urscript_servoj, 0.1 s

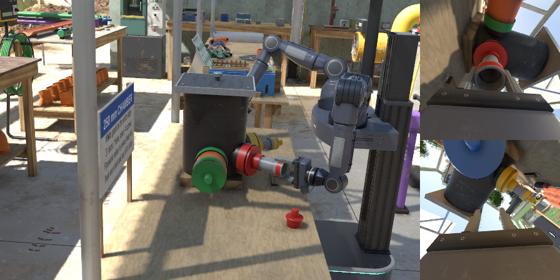R joints 19 68 5 84 63 77 -11, 506 -45 866, 0 100 0, -77 0 -64, 43. L joints 72 64 -5 92 76 90 -76, 360 432 774, 86 -51 0, 9 15 98, 61. Torso joints 495. Base. Camera 535 2188 1420, 4 -95 -30, -100 -6 4
servoj([0.3284, 1.1859, 0.0821, 1.4597, 1.1056, 1.3433, -0.1862]) # right
rq_move(156) # right
servoj([1.2570, 1.1179, -0.0876, 1.6123, 1.3213, 1.5716, -1.3179]) # left
rq_move(113) # left
set_torso([0.495])
set_base([0.000, 0.000, 0.0000])

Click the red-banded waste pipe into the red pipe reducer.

servoj([1.2460, 1.1192, -0.0803, 1.6203, 1.3322, 1.5590, -1.3230]) # left
rq_move(136) # left
set_base([0.000, 0.000, 0.0003])
